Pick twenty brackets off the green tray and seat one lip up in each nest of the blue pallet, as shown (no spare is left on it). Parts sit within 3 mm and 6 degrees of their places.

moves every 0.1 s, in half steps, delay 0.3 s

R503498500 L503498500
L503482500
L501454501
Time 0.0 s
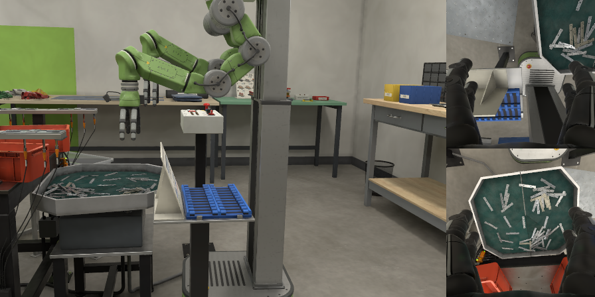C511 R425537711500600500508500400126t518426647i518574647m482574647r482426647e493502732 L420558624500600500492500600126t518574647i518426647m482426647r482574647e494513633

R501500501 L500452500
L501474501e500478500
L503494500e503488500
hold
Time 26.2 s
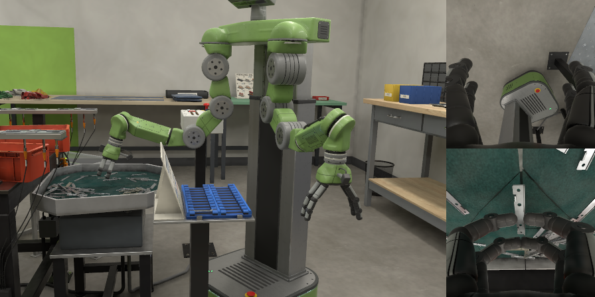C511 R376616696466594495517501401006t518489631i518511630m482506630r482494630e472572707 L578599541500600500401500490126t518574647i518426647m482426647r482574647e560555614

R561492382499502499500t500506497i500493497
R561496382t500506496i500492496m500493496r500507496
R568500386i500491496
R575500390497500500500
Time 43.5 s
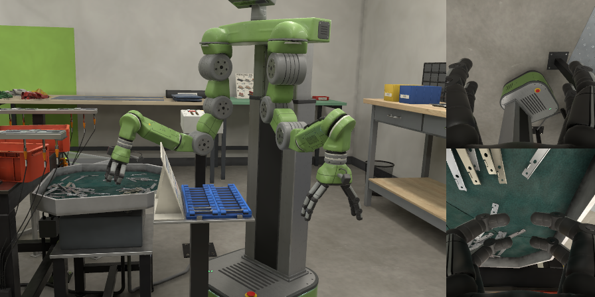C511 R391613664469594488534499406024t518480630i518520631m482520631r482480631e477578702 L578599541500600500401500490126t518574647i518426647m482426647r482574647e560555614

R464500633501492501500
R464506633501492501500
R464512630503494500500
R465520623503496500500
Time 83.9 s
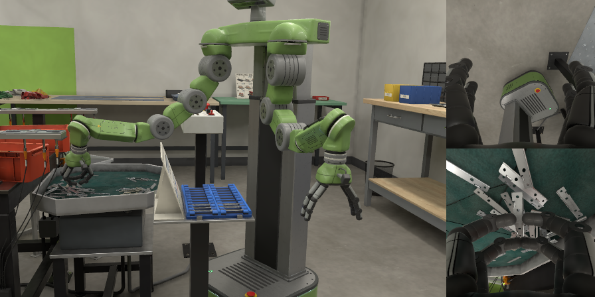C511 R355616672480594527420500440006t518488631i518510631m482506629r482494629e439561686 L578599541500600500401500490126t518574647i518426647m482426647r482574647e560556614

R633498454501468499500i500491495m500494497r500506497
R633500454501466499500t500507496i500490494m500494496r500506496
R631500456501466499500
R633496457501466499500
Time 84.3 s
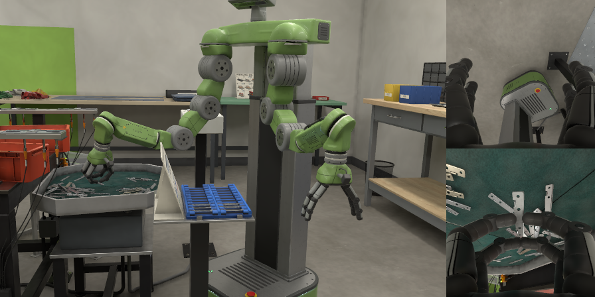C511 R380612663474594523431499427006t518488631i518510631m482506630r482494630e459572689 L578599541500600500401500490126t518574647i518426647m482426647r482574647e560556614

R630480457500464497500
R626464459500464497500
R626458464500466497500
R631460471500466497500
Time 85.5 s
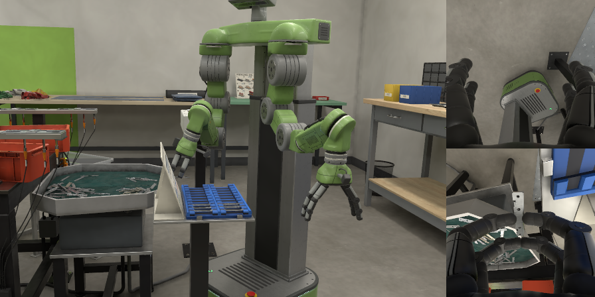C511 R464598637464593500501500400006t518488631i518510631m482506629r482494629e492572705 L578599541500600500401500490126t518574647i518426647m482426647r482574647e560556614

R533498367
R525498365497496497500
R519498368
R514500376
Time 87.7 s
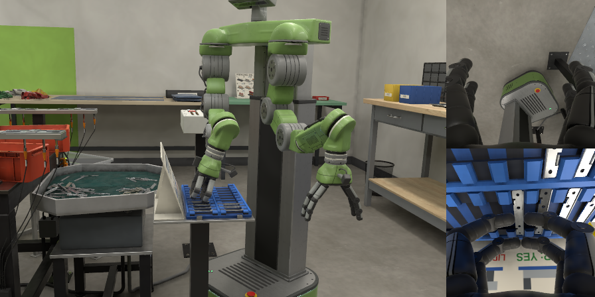C511 R480603580466594495512500401012t518485631i518513631m482509630r482491630e496564658 L578599541500600500401500490126t518574647i518426647m482426647r482574647e560556614

R495482602i500501500
R488494622
R482498631
R478500632
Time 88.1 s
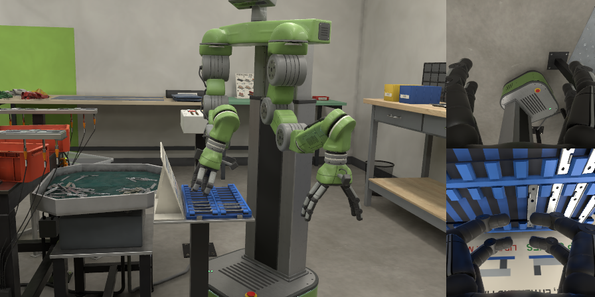C511 R481598588466594495513499401023t518480630i518519631m482519631r482481631e496566663 L578600541500600500401500490126t518574647i518426647m482426647r482574647e560556614

R472500630504502501500
R456502623504508501500
R436504613504516501500
R410510585503520503500
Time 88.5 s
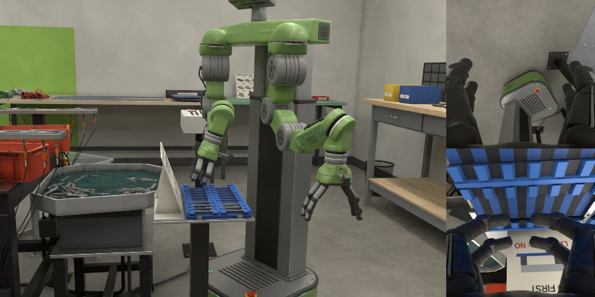C511 R478597614466594494513498401024t518480630i518520631m482520631r482480631e494571687 L578599541500600500401500490126t518574647i518426647m482426647r482574647e560556614

R387516557503522503500
R375520537503524503500
R371520530503526503500
R371522527502526504500
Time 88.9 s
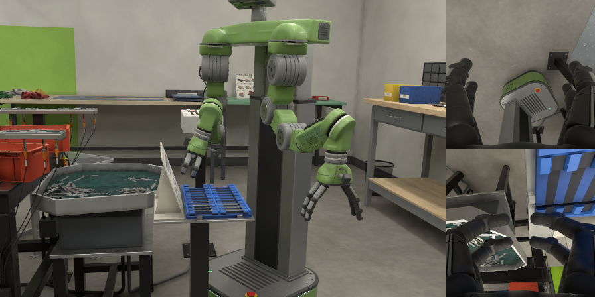C511 R465598636466594498505499400024t518480630i518520631m482520631r482480631e492572707 L578599541500600500401500490126t518574647i518426647m482426647r482574647e560556614

R374526527502528504500
R375534526502528504500
R376540524499526504500
R375538526499526504500
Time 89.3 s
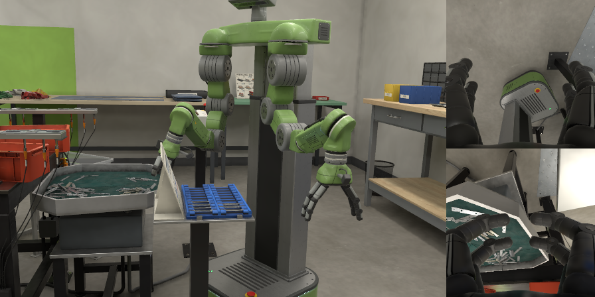C511 R439602643466594505487501401024t518480630i518520631m482520631r482480631e489576704 L578600541500600500401500490126t518574647i518426647m482426647r482574647e560556614

R374530527500526506500
R374516527500526506500
R371506527499526504500
R369506526500524503500
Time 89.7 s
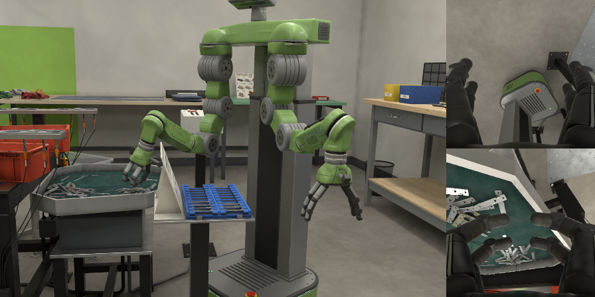C511 R413610649466593512468501405024t518480630i518520631m482520631r482480631e481578696 L578599541500600500401500490126t518574647i518426647m482426647r482574647e560556614

R369510526500522503500
R378520526499518504500
R391526524499516504500
R423532518499510504500
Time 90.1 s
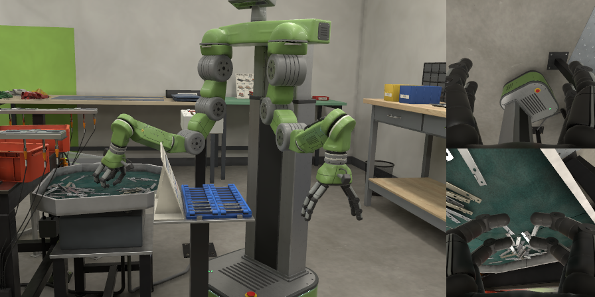C511 R387613654468593519451501413024t518480630i518520631m482520631r482480631e465574688 L578599541500600500401500490126t518574647i518426647m482426647r482574647e560556614

R454530512
R480520506497502503500
hold
Re499476499
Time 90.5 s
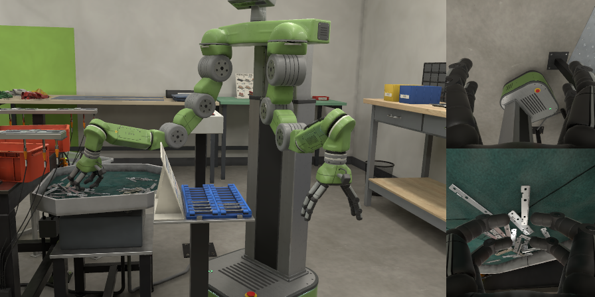C511 R365619659470592523441501419024t518480630i518520631m482520631r482480631e450567684 L578599541500600500401500490126t518574647i518426647m482426647r482574647e560556614

hold
R500502500t500503500i500497500m500497500r500503500
R497512503t500506500i500495500m500495500r500505500
R496522504m500495500r500505500
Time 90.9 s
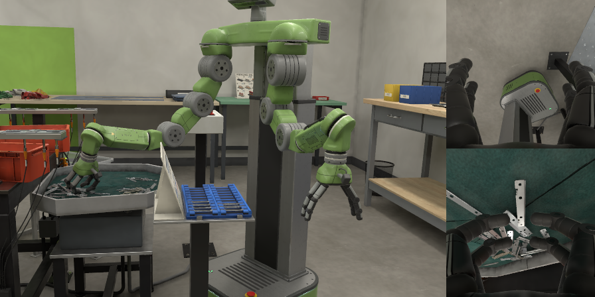C511 R362621659469592523440500420024t518480630i518520631m482520631r482480631e448567684 L578599541500600500401500490126t518574647i518426647m482426647r482574647e560556614

R496522504i500495500m500495500r500505500
R499516501500500500500t500503500i500495500m500495500r500505500
Ri500495500m500495500r500505500
Rt500503500i500495500m500495500r500505500
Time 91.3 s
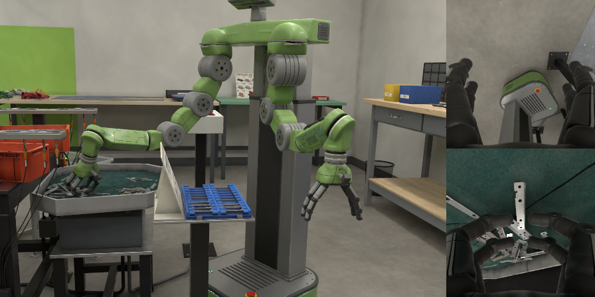C511 R362624660469592523440500420015t518485630i518516631m482516631r482484631e448567684 L578599541500600500401500490126t518574647i518426647m482426647r482574647e560556614

Rt500503500i500495500m500495500r500505500
Rt500499500i500499500m500495500r500505500
R500500503t500500499m500497500r500503500
Rt500502498i500496497m500498498r500502498
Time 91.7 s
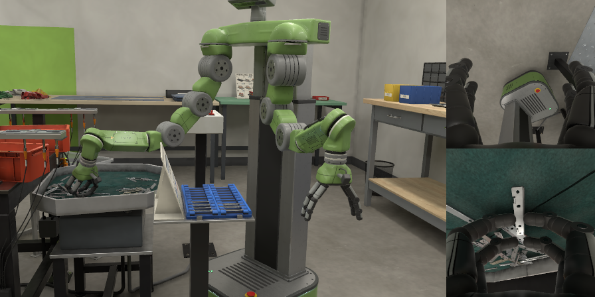C511 R362626660469592523440500420007t518488631i518511631m482510631r482490631e448567684 L578599541500600500401500490126t518574647i518426647m482426647r482574647e560556614

Rt500504498i500494497m500496497r500504497
R501498501
R501492501t500505498i500493497m500495497r500505497
R501484501t500506497i500492497m500495497r500505497
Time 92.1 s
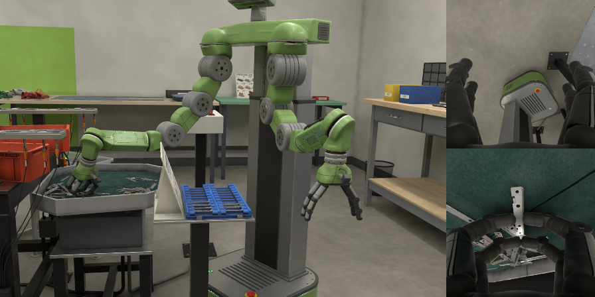C511 R361626660469592523440500420007t518487630i518510631m482507631r482493631e448567684 L578599541500600500401500490126t518574647i518426647m482426647r482574647e560556614

R499470501i500491496m500494497r500506497
R501462501i500493497m500496498r500505498
R500472500t501504498i500495497m500498499r500502499
R501490501m500497499r500503499
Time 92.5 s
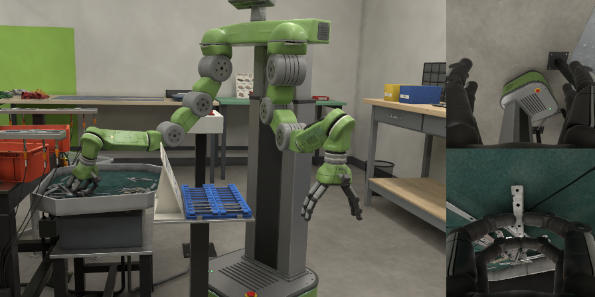C511 R362625660469592523440500420006t518488631i518510631m482506630r482494630e448567684 L578599541500600500401500490126t518574647i518426647m482426647r482574647e560556614

Rm500498499r500502499
Rt500504498
R503496500
R518484498500498500500
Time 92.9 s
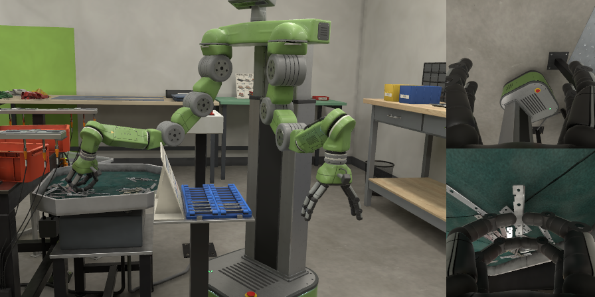C511 R362620660469592523440500420006t519488631i518510631m482506630r482494630e448566684 L578599541500600500401500490126t518574647i518426647m482426647r482574647e560556614

R539472493500494500500
R575468487500490497500
R605472481500486497500i500493497m500496498r500504498
R622482477501480499500t500505497i500493496m500495497r500505497
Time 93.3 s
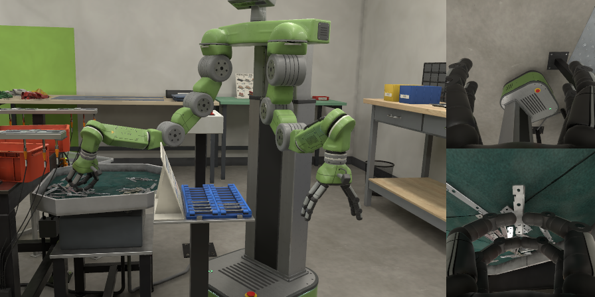C511 R364618659469592522441500419006t519488631i518510631m482506630r482494630e451568685 L578599541500600500401500490126t518574647i518426647m482426647r482574647e560556614

R629490475501478499500t500506497i500492496m500494497
R632496475500476497500t500506496i500491495m500494496r500506496
R632496475500474497500t500507496i500490494m500493496r500507496
R629486475501474496500
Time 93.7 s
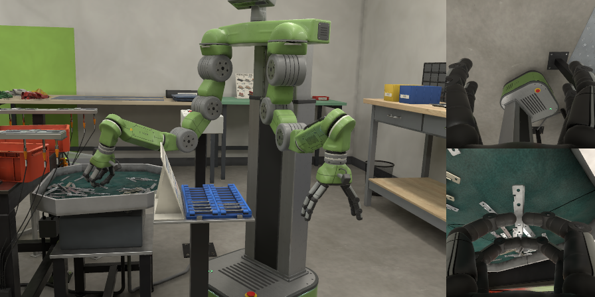C511 R382613655467592519450500414006t519488631i518510631m482506630r482494630e463574688 L578599541500600500401500490126t518574647i518426647m482426647r482574647e560556614

R626472476501474496500
R624462476500472497500i501490494
R622458477500472497500
R625464477500472494500
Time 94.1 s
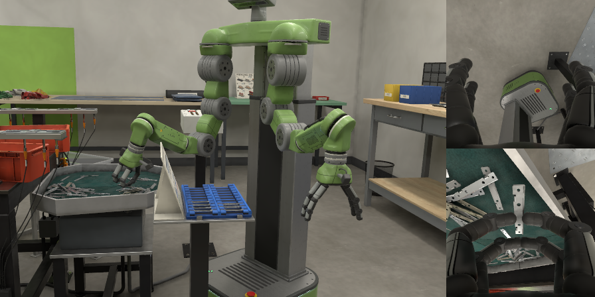C511 R409611650464593513466500406006t519488631i518510631m482506630r482494630e480579696 L578599541500600500401500490126t518574647i518426647m482426647r482574647e560556614

R628472477500472494500
R631478477501474496500
R629482475500474497500
R623484464500476497500
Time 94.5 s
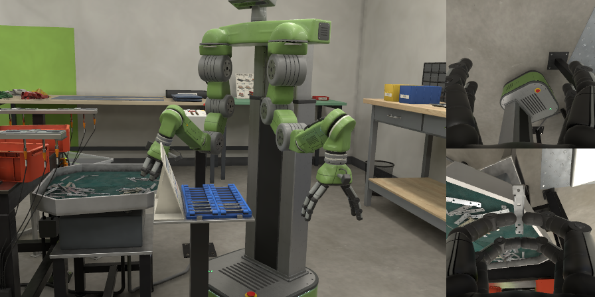C511 R439602643464593504489500401006t519488631i518510631m482506630r482494630e490577705 L578599541500600500401500490126t518574647i518426647m482426647r482574647e560556614

R617486450500476497500
R599492426501478496500
R583496402500482494500
R572498390498490496500
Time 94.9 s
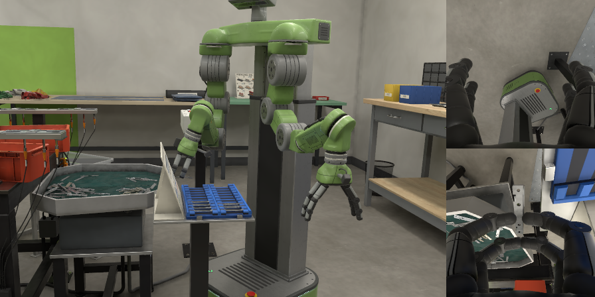C511 R462598638464593498505500400006t519488631i518510631m482506630r482494630e492574707 L578599541500600500401500490126t518574647i518426647m482426647r482574647e560556614

R572498387i501490494
R574498388i501490494
R572498390i501490494
R568500394i501490494
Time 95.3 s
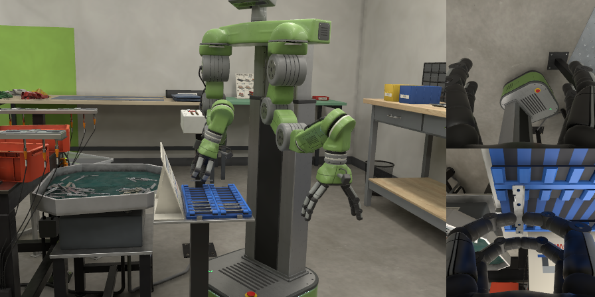C511 R480597619466594495517501401006t519488631i518510631m482506630r482494630e494570692 L578599541500600500401500490126t518574647i518426647m482426647r482574647e560556614

R564502404i501490494
R548512427i502490494
R532522454i502490494
R516526477i502490494
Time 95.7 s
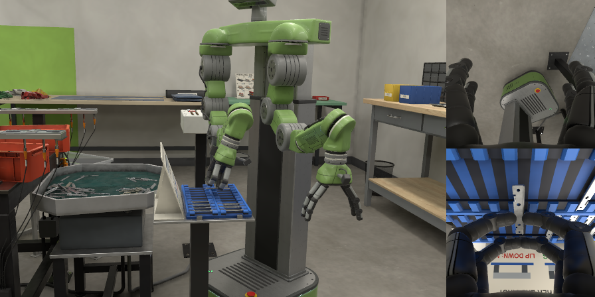C511 R496598593466594496516502401006t519488631i518510631m482506630r482494630e502565664 L578600541500600500401500490126t518574647i518426647m482426647r482574647e560556614

R508522491i502490494
Ri502490494
R501502501t500506496i502492495m500494497r500506497
Rt500504497i502494497m500497499r500503499
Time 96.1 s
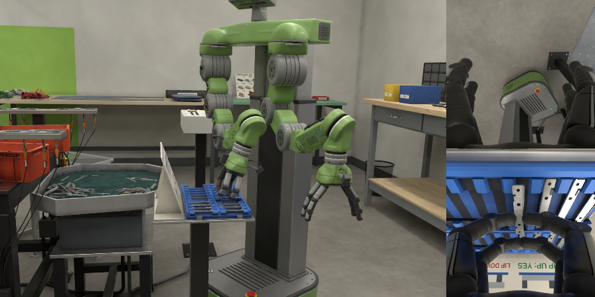C511 R502603583466594495517501401006t519488631i518510631m482506630r482494630e505564659 L578599541500600500401500490126t518574647i518426647m482426647r482574647e560556614

Ri502495497m500498499r500502499
Rt500503498i502496498
Rt500501499i501499499m500499499r500501499
Rt500499500i500501500m500500499r500500499
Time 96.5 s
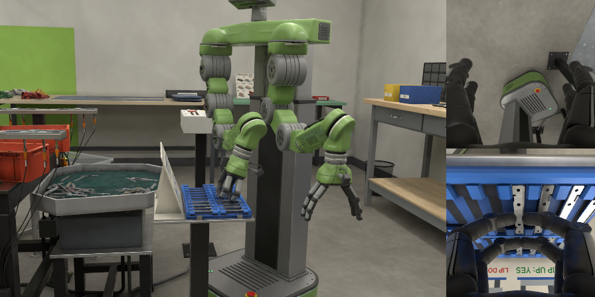C511 R502604583466594494517500401006t519488631i518510631m482506630r482494630e505564659 L578599541500600500401500490126t518574647i518426647m482426647r482574647e560556614

R500496503t500498500m500501500r500499500
Rt500497500i500502500m500502500r500498500
R500494503t500494500i500506500m500508500r500492500
R499490504t500492499i500510499m500512500r500488500
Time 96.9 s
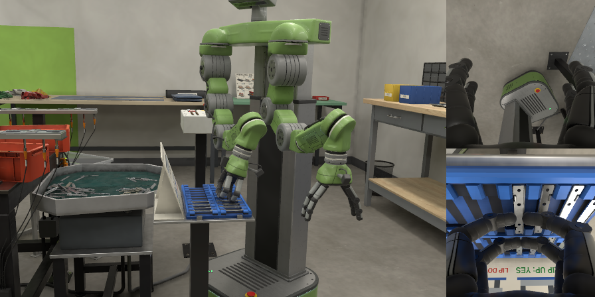C511 R502604583466594494517500401006t519488631i518510631m482507630r482493630e505564659 L578599541500600500401500490126t518574647i518426647m482426647r482574647e560556614

R492478514t500495499i500508499
R483468530m500507501
R463472561
R444484590
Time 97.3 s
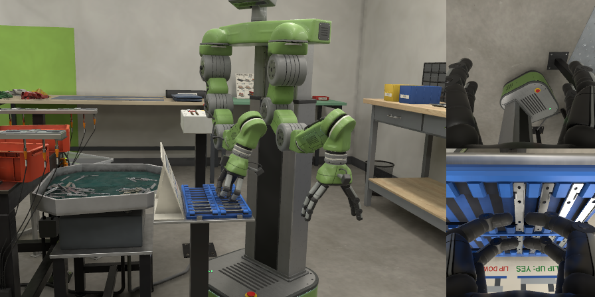C511 R502603583466594494517500401017t519482631i518515631m482513630r482487630e505564659 L578599541500600500401500490126t518574647i518426647m482426647r482574647e560556614

R432494609
R429498614
R428500616
R429502614
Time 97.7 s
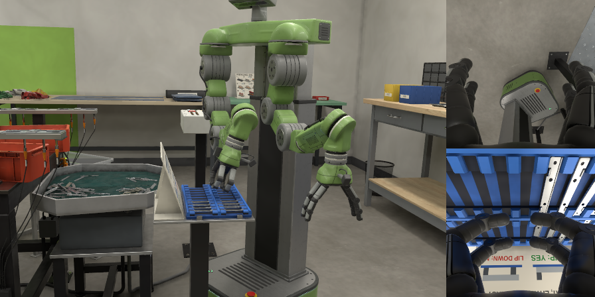C511 R495598595467594493517499402024t519480630i518520630m482520631r482481630e501568669 L578600541500600500401500490126t518574647i518426647m482426647r482574647e560556614

R428502613
R426502609
R410506591503504503500
R394512568503508503500
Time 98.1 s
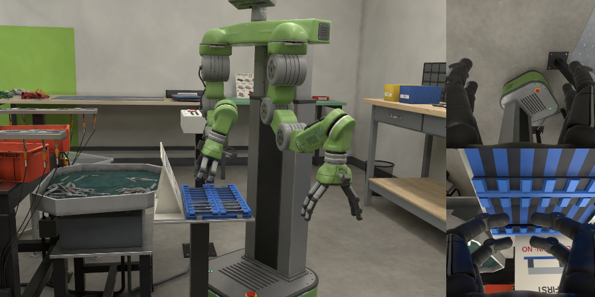C511 R480597619467594493518499402024t519480630i518520630m482520631r482480630e494571692 L578599541500600500401500490126t518574647i518426647m482426647r482574647e560556614

R378514537501510501500
R370512513501508501500
R366510504501508501500
R367512502501510501500
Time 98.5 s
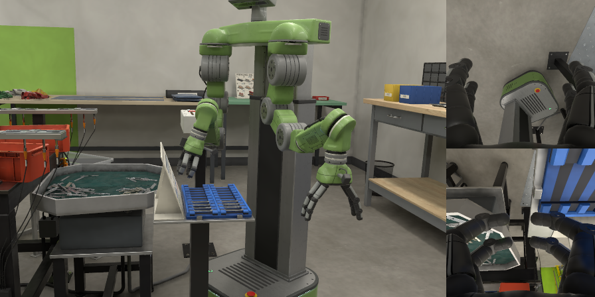C511 R459599638467594494514499401024t519480630i518520630m482520631r482480630e492576708 L578599541500600500401500490126t518574647i518426647m482426647r482574647e560556614

R369526506500510503500
R374540512500508503500
R382548527500508503500
R387548545500510503500
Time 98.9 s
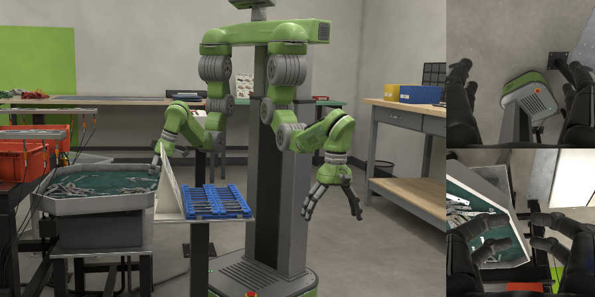C511 R431601639467594497508500400024t519480630i518520630m482520631r482480630e485578699 L578600541500600500401500490126t518574647i518426647m482426647r482574647e560556614

R393534565497510503500
R395518577497508503500
R396510583500508503500
R396514583501508501500
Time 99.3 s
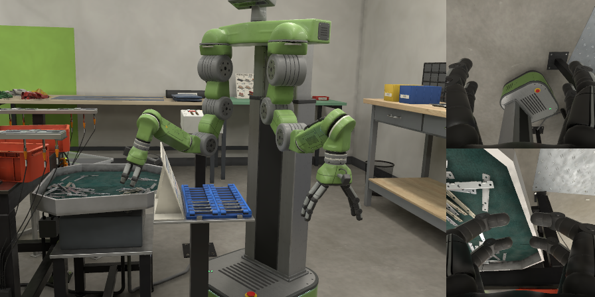C511 R410610644467594500503501400024t519480630i518520630m482520631r482480630e480579697 L578600541500600500401500490126t518574647i518426647m482426647r482574647e560556614

R400522579500506503500
R409530571500506503500
R437534553
R462532533
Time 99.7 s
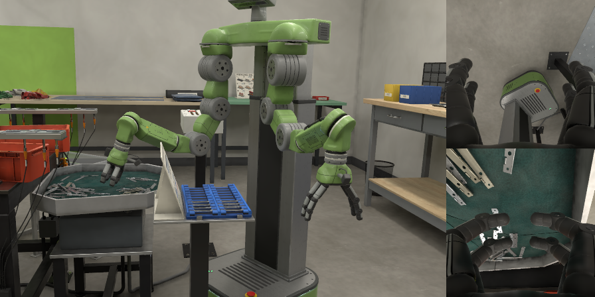C511 R386615662467594501496500400024t519480630i518520630m482520631r482480630e470578698 L578599541500600500401500490126t518574647i518426647m482426647r482574647e560556614

R484520515
hold
hold
hold
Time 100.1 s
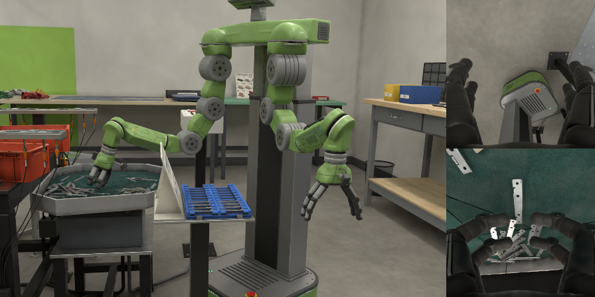C511 R374621672466594502495500400024t519480630i518520630m482520631r482480630e465577699 L578599541500600500401500490126t518574647i518426647m482426647r482574647e560556614

R500516500t500506500i500495500m500495500r500504500
R499530501
R500528503i500495500m500495499r500504500
R501518501t500503500i500495500m500495500r500504500
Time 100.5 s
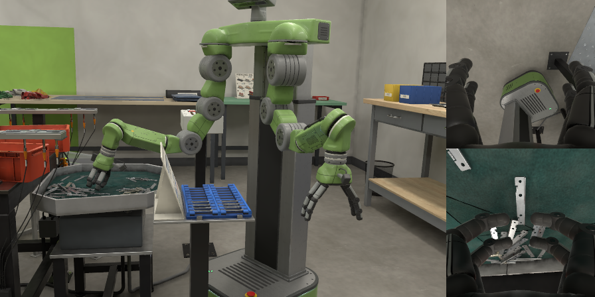C511 R374622672466594502494500400024t519480630i518520630m482520631r482480630e465577699 L578599541500600500401500490126t518574647i518426647m482426647r482574647e560556614

Rt500502500i500495500m500495500r500504500
Rt500502500i500495500m500495500r500504500
Rt500503501i500496501m500495500r500504501
Rt500503501i500496501m500495500r500504501
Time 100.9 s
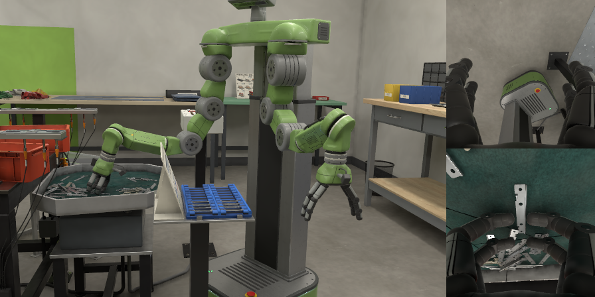C511 R373627672466594502494500400013t519486630i518515630m482514630r482485630e466578699 L578599541500600500401500490126t518574647i518426647m482426647r482574647e560556614

Rt500499500i500500501m500495500r500505500
R500504503m500495500r500505500
Rt500500499i500499500m500499500
Rt500503499i500496498m500498498r500503498
